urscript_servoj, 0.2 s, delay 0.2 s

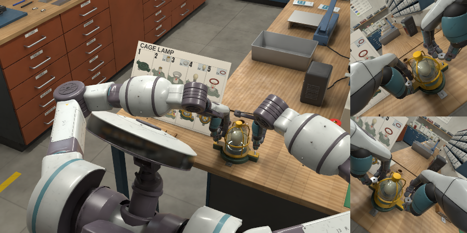R joints 130 54 -84 122 -113 76 -115, 706 -130 91, -1 7 -100, 99 13 0, 17, tips 21 39 153, 34 75 155, 9 77 154. L joints 123 40 -78 120 59 -84 71, 706 17 71, 0 -7 -100, -99 15 -1, 16, tips 21 -40 153, 34 -75 155, 9 -77 154. Torso joints 298. Base. Camera -391 -361 1021, 71 36 -60, 45 -89 -1
servoj([2.2710, 0.9408, -1.4640, 2.1303, -1.9731, 1.3292, -2.0155]) # right
rq_move(219) # right
set_thumb([0.021, 0.039, 0.153]) # right
set_index([0.034, 0.075, 0.155]) # right
set_middle([0.009, 0.077, 0.154]) # right
servoj([2.1443, 0.6993, -1.3691, 2.0940, 1.0322, -1.4584, 1.2478]) # left
rq_move(220) # left
set_thumb([0.021, -0.040, 0.153]) # left
set_index([0.034, -0.075, 0.155]) # left
set_middle([0.009, -0.077, 0.154]) # left
set_torso([0.298])
set_base([0.000, 0.000, 0.0000])

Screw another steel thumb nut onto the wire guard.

servoj([2.2432, 0.9449, -1.4732, 2.1389, -2.0083, 1.3116, -2.0034]) # right
rq_move(251) # right
set_thumb([0.022, 0.042, 0.152]) # right
set_index([0.033, 0.073, 0.154]) # right
set_middle([0.009, 0.076, 0.154]) # right
servoj([2.1446, 0.7012, -1.3678, 2.0952, 1.0324, -1.4572, 1.2475]) # left
rq_move(252) # left
set_thumb([0.021, -0.044, 0.152]) # left
set_index([0.034, -0.073, 0.154]) # left
set_middle([0.009, -0.076, 0.153]) # left
set_base([0.000, 0.000, -0.0001])
